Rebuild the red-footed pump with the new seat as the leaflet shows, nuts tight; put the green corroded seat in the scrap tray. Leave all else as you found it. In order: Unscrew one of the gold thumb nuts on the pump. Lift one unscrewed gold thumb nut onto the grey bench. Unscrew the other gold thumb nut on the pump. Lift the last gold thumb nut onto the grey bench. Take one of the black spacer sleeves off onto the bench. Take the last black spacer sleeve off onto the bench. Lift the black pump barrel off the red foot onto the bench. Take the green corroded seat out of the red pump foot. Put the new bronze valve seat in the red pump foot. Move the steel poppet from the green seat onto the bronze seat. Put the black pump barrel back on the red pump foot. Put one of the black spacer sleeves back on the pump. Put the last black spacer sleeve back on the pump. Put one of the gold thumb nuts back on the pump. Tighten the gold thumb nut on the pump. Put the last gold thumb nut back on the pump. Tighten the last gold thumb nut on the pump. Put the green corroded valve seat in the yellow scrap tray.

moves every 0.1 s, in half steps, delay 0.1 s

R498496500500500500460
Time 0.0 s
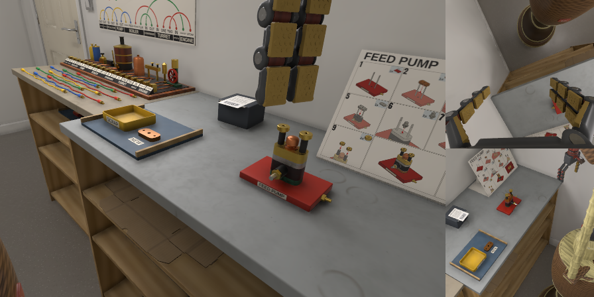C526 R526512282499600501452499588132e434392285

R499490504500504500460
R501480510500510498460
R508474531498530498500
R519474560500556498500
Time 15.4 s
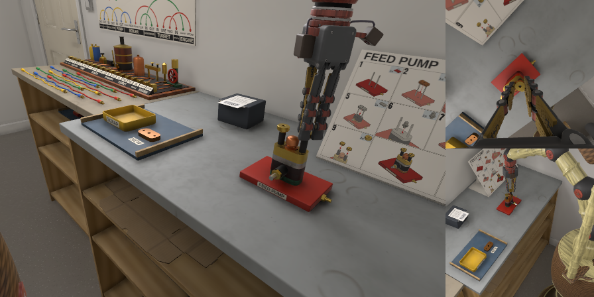C526 R548545372500600501521501402024e470420325

R500496496500488500500
hold
hold
hold
hold
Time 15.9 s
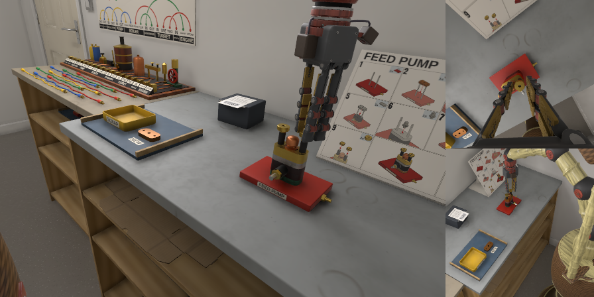C526 R548545372500600500530500405033e471420325

R498496498500522500500
R498496498500548500500
R500496498500578500500
R500498496500600500500
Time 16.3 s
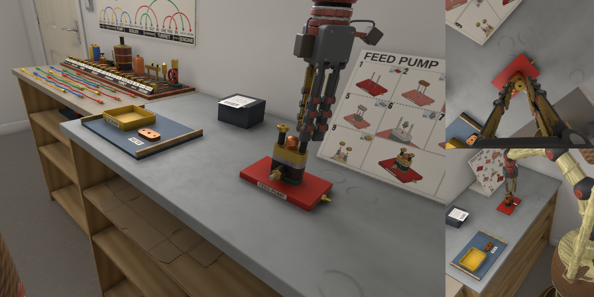C526 R548545372500600500508500400033e470420325

R500498496500612500500
R500496496502614500500
R500496498502614500500
R498496498500614500500
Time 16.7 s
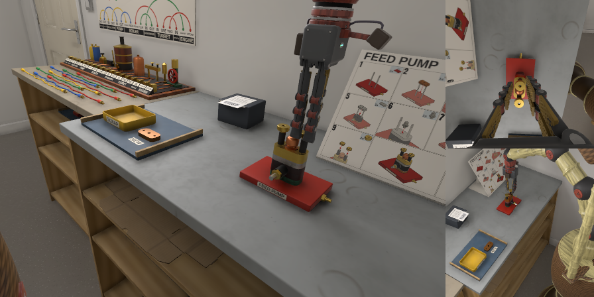C526 R548545372500600500433500426033e471421325

R498496498500614500500
R500496498500614500500
R500498496500614500500
R500498496500614500500
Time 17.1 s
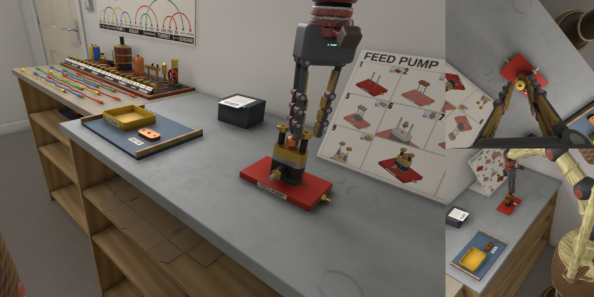C526 R548545372499600500400499500033e471421325

R498496496502614500500
R498496498502614500500
R498496496500614500500
R500496498500614500500
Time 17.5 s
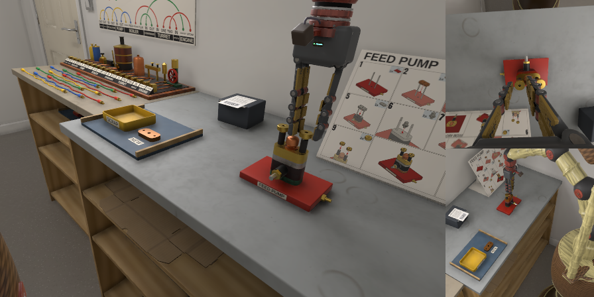C526 R548545372500600500433499574033e470420325

R500496498500614500500
R500496498502614500500
R500496496502614500500
R498496496500614500500
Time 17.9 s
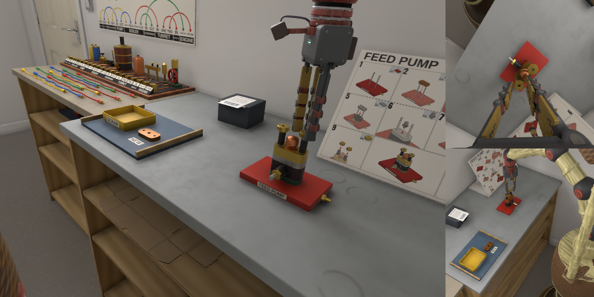C526 R548545372500600500510500600033e471421325

R498498496500614500500
R500498498500614500500
R500496496502614500500
R500496498502614500500
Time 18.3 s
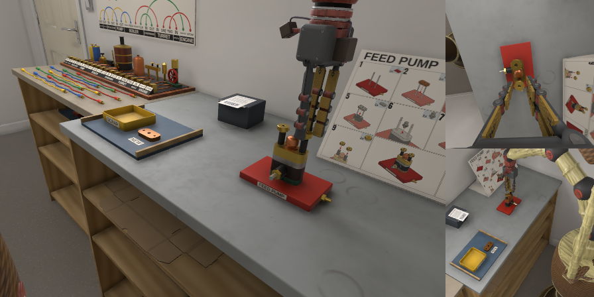C526 R548545372499600500580501560033e471421325

R498496496500614500500
R498496498500614500500
R498496498500614498500
R498498496502610498480
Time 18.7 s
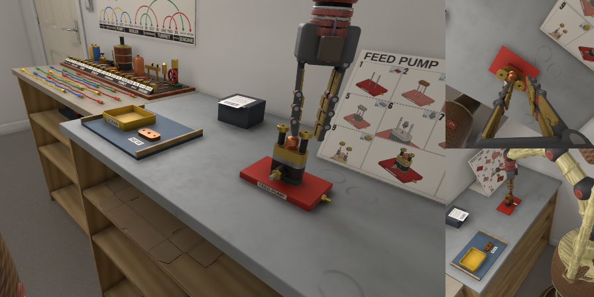C526 R548545372499600500598501480033e471421325

R500498496502590500500
R500496496500560500500
R500496498500512500500
R500496498500466500500
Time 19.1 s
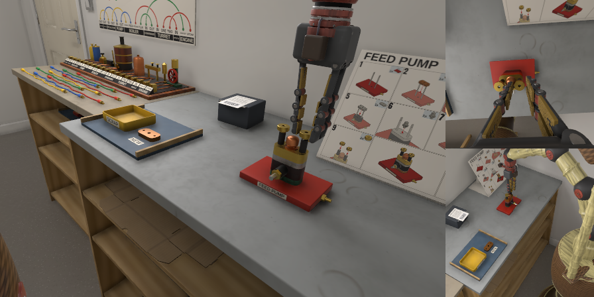C526 R548545372500600500573500432028e471421325

R500496498500424500500
R500496496500398500500
R500496496500388500500
R500496496500386500500
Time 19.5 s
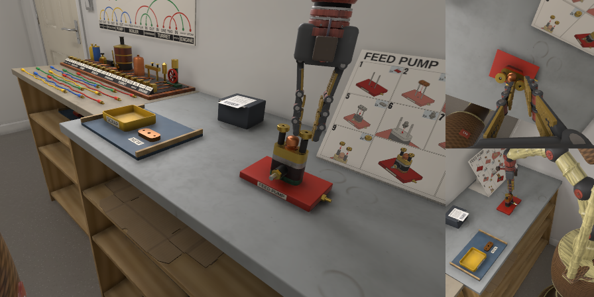C526 R547545372499600500598501482023e471421325

R501496496500384500500
R502496498500384500500
R502496498500386500500
R502496498500386500500
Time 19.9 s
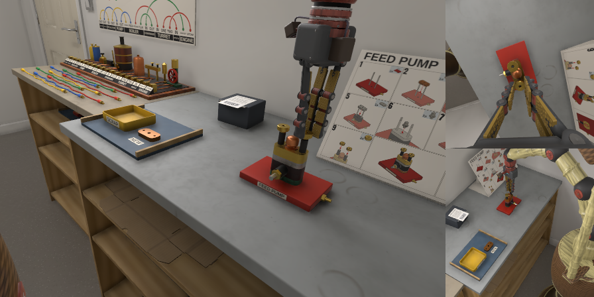C526 R547545372500600500579500561022e470421325

R502496498500386500500
R502496498500386500500
R502496498500384500500
R502496500500384498500
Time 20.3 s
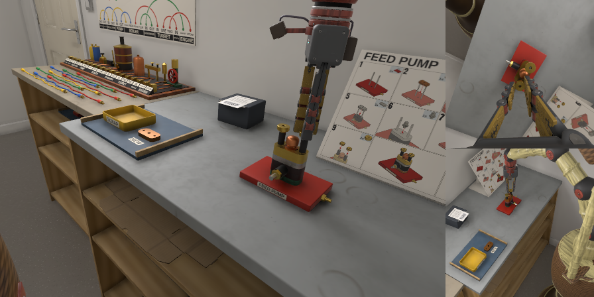C526 R547545372499600500508500600022e471421325

R502496500500386498500
R502496500500386498500
R502496500500386498500
R500496500500386498500
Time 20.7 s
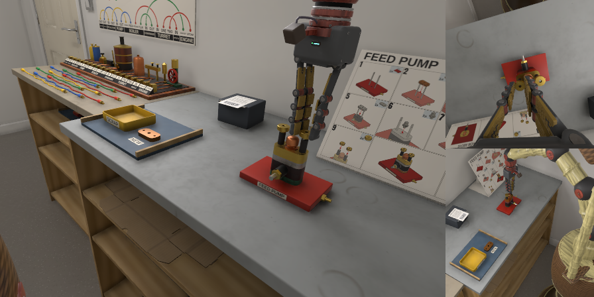C526 R547545372499600500432499573022e471421325

R500496500500384498500
R500496500500384498500
R500496500500386498500
R500496500500386498500
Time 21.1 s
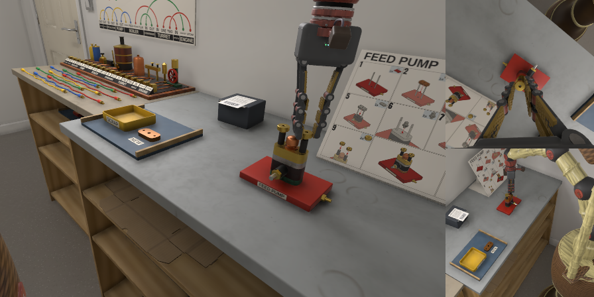C526 R548545372499600500400499498022e471421325

R498496500500386498500
R498496500500384498500
R498496500500384500500
R498496498500386500500
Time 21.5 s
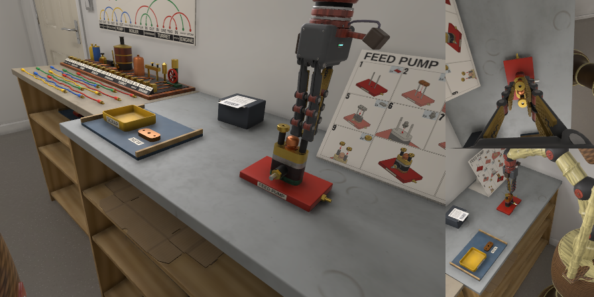C526 R548545372499600500434500424022e471421325

R498496498500386500500
R498496498500390500510
R498496498500410500500
R498496498500436500500
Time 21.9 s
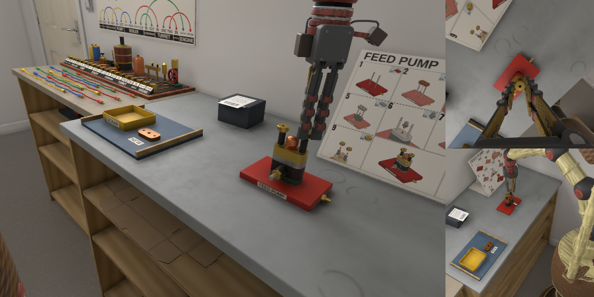C526 R548545372500600500509500400022e470421325

R498496496500466500500
R500496496500488500500
hold
Re511500507
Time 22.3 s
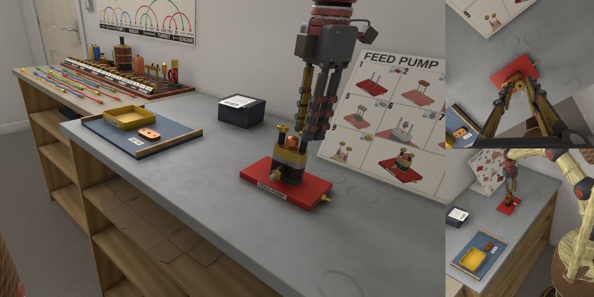C526 R548545372500600500531500405032e470421325

hold
hold
R498496498
hold
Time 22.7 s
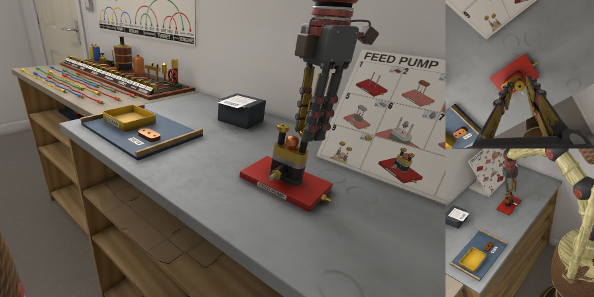C526 R548545372499600500530500405032e471420325

hold
R500496496500522500500
R500496496500548500500
R500498498500578500500
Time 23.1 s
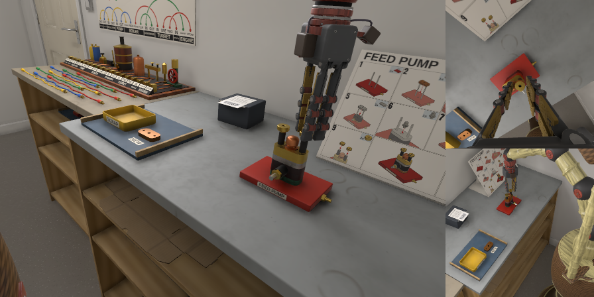C526 R548545372499600500520500402032e471420325

R500498498502600500500
R498496498502612498500
R498494496500614498500
R498496496500614500500
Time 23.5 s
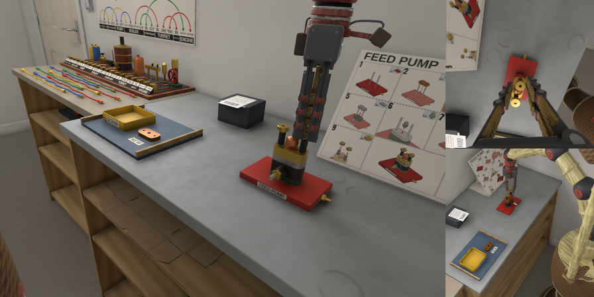C526 R548545372500600500450500414032e471420325

R500498496502614500500
R500498496502614500500
R500496496500614500500
R498496498500614502500
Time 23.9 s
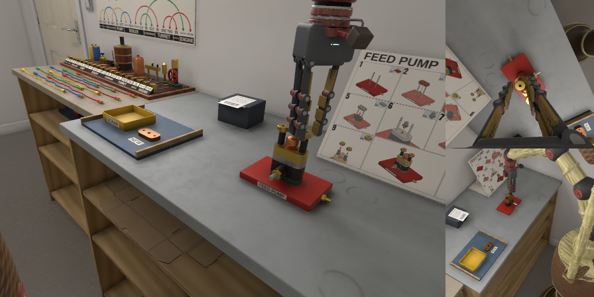C526 R548545372500600500402500479032e470420325

R500498498502614500500
R500498498502614500500
R500496496500614500500
R498496496500614500500
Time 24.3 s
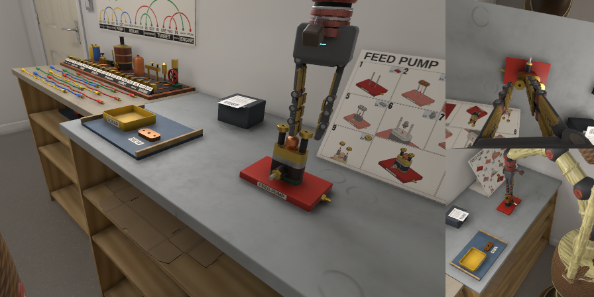C526 R548545372500600500419500559032e471420325

R498496498502614500500
R500496498502614500500
R500496496500614500500
R500498496500614500500
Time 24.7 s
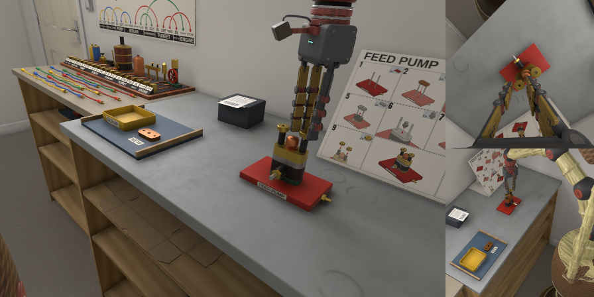C526 R548545372500600500489500599032e470420325

R500496498502614500500
R498496498502614500500
R498496496502614500500
R498498496500614500500
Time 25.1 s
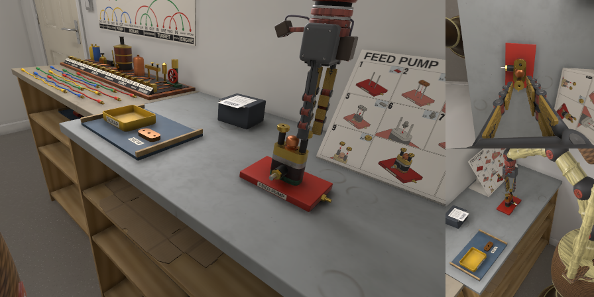C526 R548545372500600500566500575032e471420325

R500496496500614500500
R500496498502612500500
R500496498502612500500
R498498496500614500500
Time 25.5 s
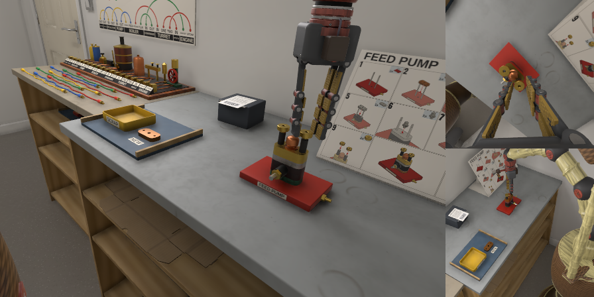C526 R548545372500600500600500502032e471420325

R498498496500610500480
R500496498500590500500
R500496498502562500500
R500496498500512498500
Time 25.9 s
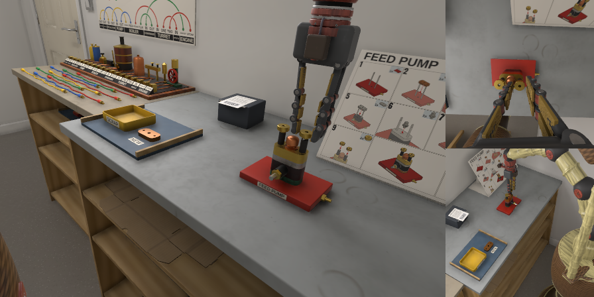C526 R548545372499600500577501436030e471420325

R498496496500466498500
R498496496500424500500
R500496496500398500500
R500496496500388500500
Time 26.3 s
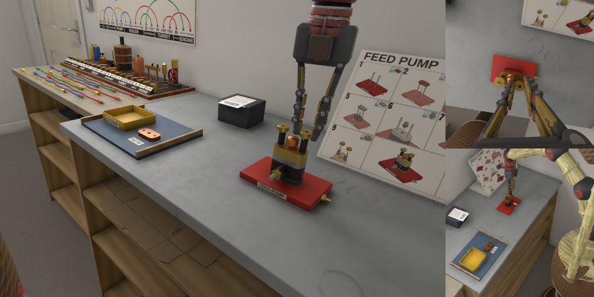C526 R548545372500600500593500463023e470420325

R500496496500386500500
R500496496498386500500
R500496496498386500500
R501496496500386500500
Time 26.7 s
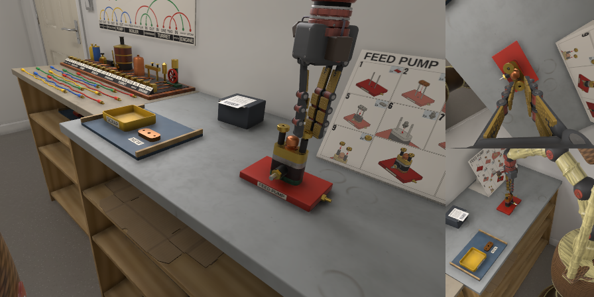C526 R547545372500600500590500544022e470420325

R501496496500386500500
R502496498500386500500
R502496498500386500500
R502496498498386500500
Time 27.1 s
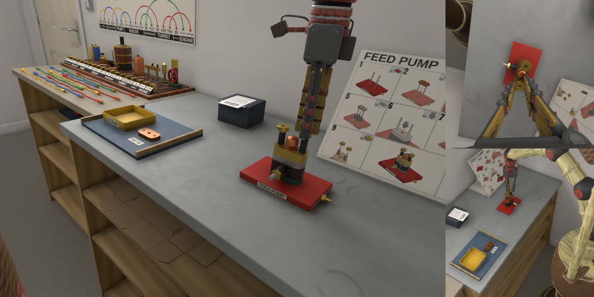C526 R547545372499600501528500596022e470420325

R502496498498386498500
R502496498500386498500
R502496500500386498500
R502496500500386500500
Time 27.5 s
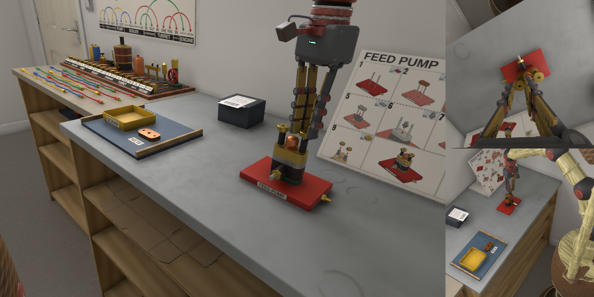C526 R547545372499600500448499585022e471420325

R502496500500386500500
R502496500500386498500
R500496500500386498500
R500496500500386500500
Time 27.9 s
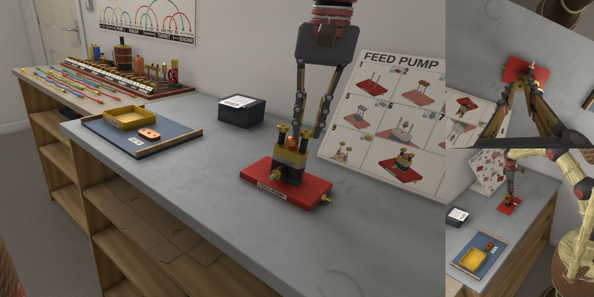C526 R548545372499600500402499519022e471421325

R500496500500384500500
R500496500500384500500
R500496500500386500500
R498496500500386500500
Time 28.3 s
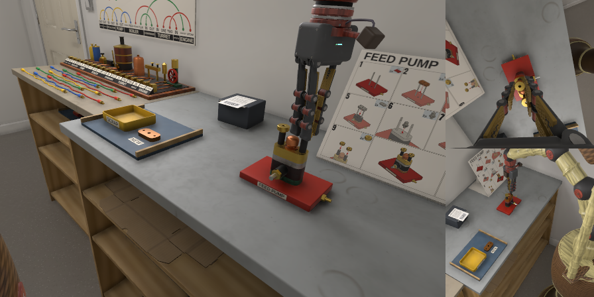C526 R548545372499600500420499440022e471421325

R498496500500386500500
R498496500500386500500
R498496498500390500510
R498496498500410500500
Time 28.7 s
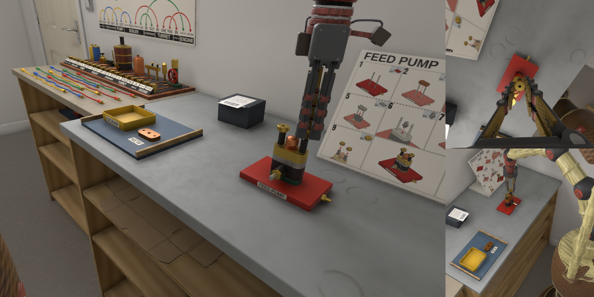C526 R548545372500600500491500400022e470420325

R498496498500436500500
R498496498500466500500
R498496498500488500500
hold
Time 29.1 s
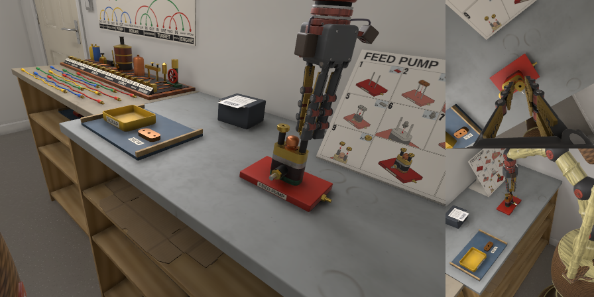C526 R548545372500600500530500405030e470420325

hold
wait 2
R500496496500522500500
R500496496500548500500
R500498496500576500500
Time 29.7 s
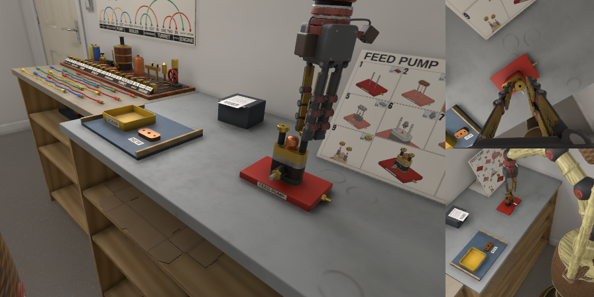C526 R548545372500600500525500403032e470420325

R498498498502598500500
R498496498502610500500
R500496496500612500500
R500496496500610500500
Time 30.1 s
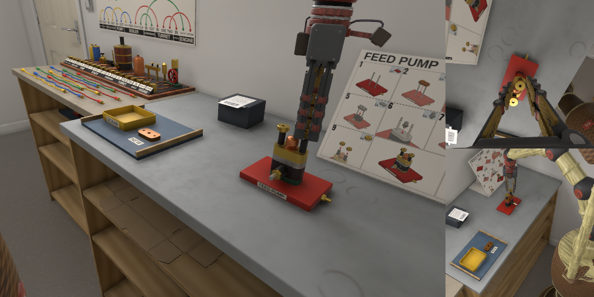C526 R548545372500600500460500408032e470420325

R500498498500610500500
R498496498500610500500
R498496496500612500500
R498496496502612500500
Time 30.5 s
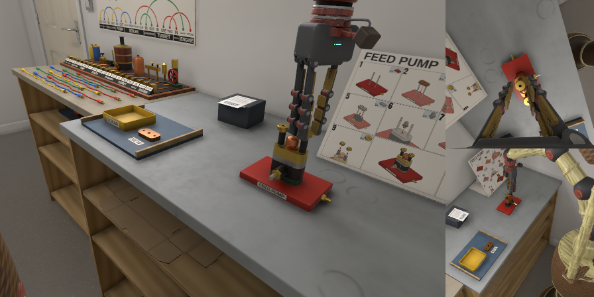C526 R548545372499600500406499466032e471421325

R500498496502610500500
R500496496500610500500
R500496498500610500500
R500496498500612500500
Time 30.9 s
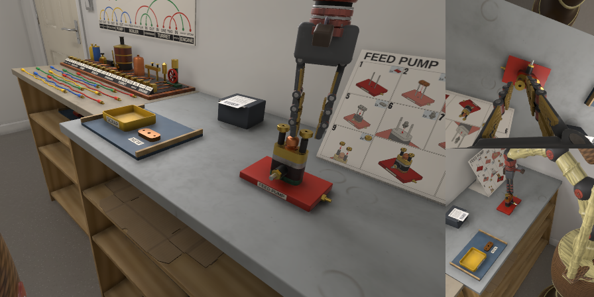C526 R548545372499600500410499545032e470420325

R500496498500612500500
R500496496502610500500
R498498496502610500500
R498498496500612500500
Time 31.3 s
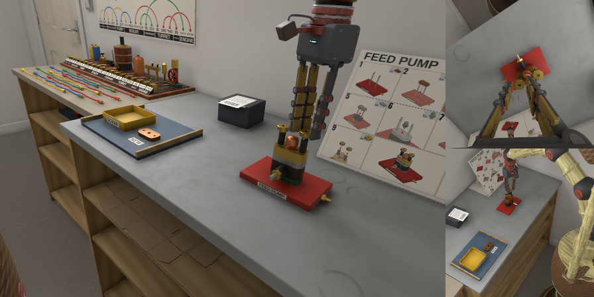C526 R548545372500600500471500596032e470420325

R498496498500608500480
R500496498500588500500
R500496496500560500500
R500496496500512500500
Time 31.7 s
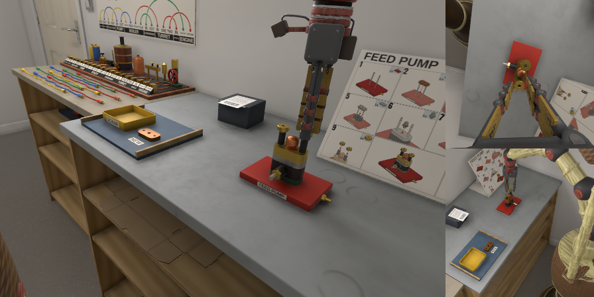C526 R548545372499600500544500590032e470421325

R498496496502466500500
R498496498500426500500
R500496498500402500500
R502496498500390500500
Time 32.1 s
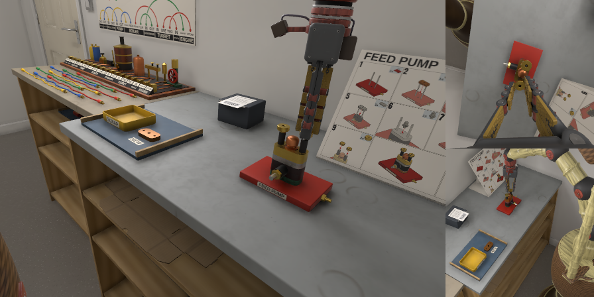C526 R547545372499600500528500596023e470420325

R502496498500388500500
R500496498500388500500
R500496498500388500500
R500496498500388500500
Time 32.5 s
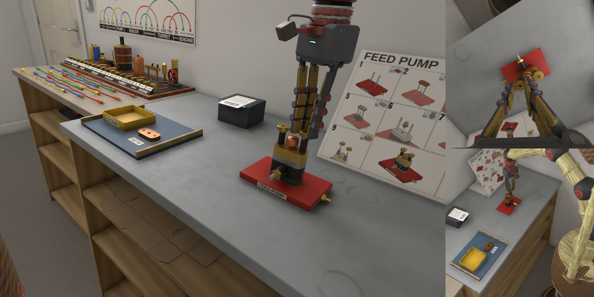C526 R548545372499600500451500587022e470421325

R500496498500388500500
R500496498500388500500
R500496498500390500500
R500496498500390500500
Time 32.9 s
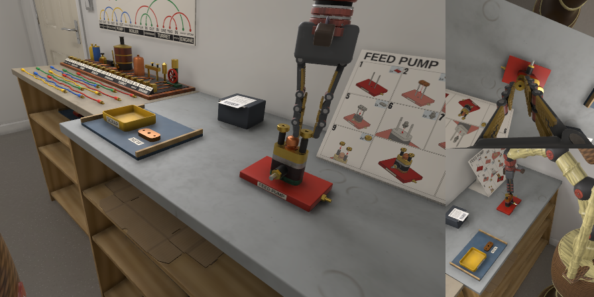C526 R548545372500600500403500524022e470420325

R500496498500388500500
R500496498500388500500
R500496498500390500500
R500496498500390500500
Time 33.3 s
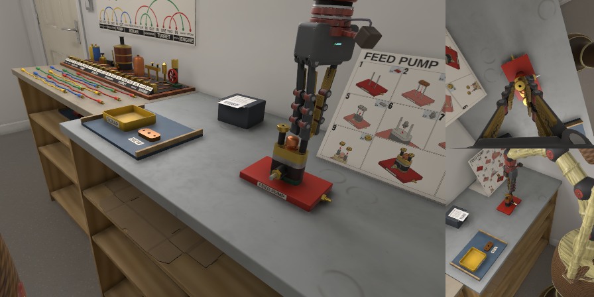C526 R548545372500600500416500446022e470420325

R500494498500388500500
R498494496500388500500
R498492496500392498500
R498492496500412498500
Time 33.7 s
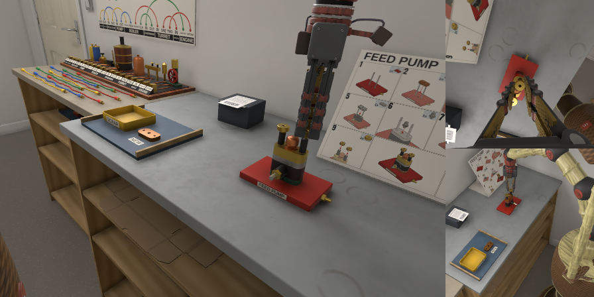C526 R548544372499600500482500402022e470420325

R500492498500436500500
R500494498500466500500
hold
hold
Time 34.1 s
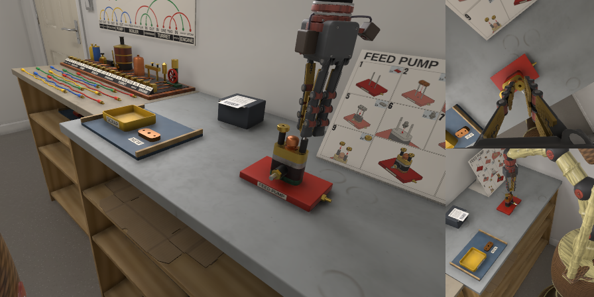C526 R548544372500600500530500405022e470420325

hold
R500480496
R499464494500504502500
R503460490500522502500
R506476481500544500500
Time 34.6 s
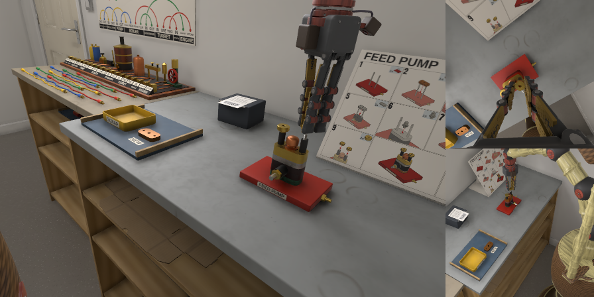C526 R548540372500600500529500404022e469419324

R511494472500570500500
R514508466500590500500
R518518464500600500500
R518522464500600500500
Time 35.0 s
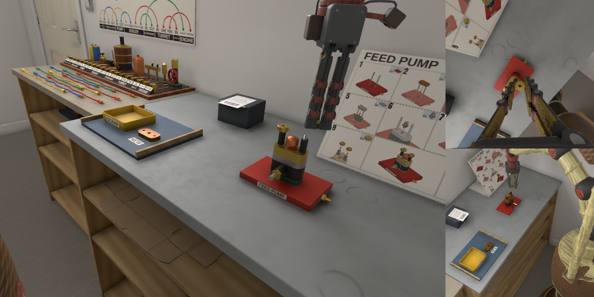C526 R550539367499600500482500402022e470418322

R516524464500600500500
R515524462500600498500
R516526464498600498500
R516526464500600498500
